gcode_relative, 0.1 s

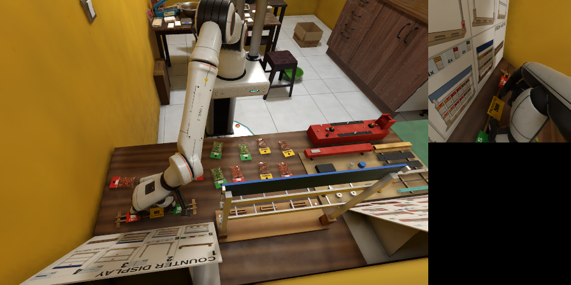R 684 -378 20, 0 -2 -100, 5 -100 2, 36, tips 21 27 165, 22 107 166, 8 62 105, -14 57 94, -30 55 85. Base. Camera 940 -200 743, -60 9 -79, 13 99 1

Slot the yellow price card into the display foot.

G91 G1 X0.0 Y0.0 Z0.0 A0.0 B0.0 C0.0 S36.7
